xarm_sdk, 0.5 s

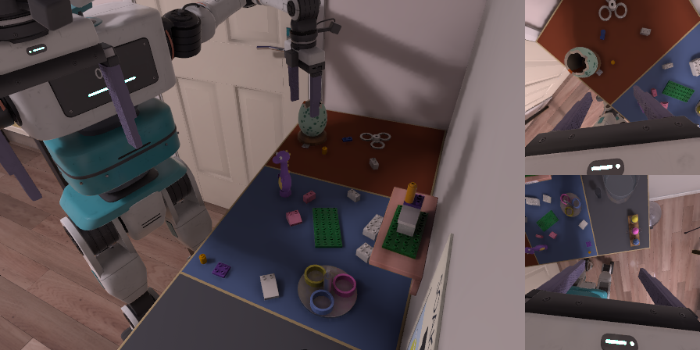R 390 -153 1212, 0 0 -100, 0 -100 0, 128. L 258 456 990, 0 1 -100, 94 -35 0, 98. Base. Camera 829 -240 1472, -58 52 -63, 71 70 -8
right.set_servo_cartesian([390.2, -153.1, 1211.7, 180.0, 0.0, 0.0])
right.set_gripper_position(850)
left.set_servo_cartesian([258.4, 455.8, 989.8, -179.8, -0.5, 69.7])
left.set_gripper_position(652)
base.move(0.0, 0.0, 0.0)

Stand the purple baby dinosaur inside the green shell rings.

right.set_servo_cartesian([390.5, -153.1, 1211.5, 180.0, 0.0, 0.0])
left.set_servo_cartesian([305.2, 341.3, 992.3, -180.1, -0.2, 68.4])
base.move(0.2, 0.0, 0.0)
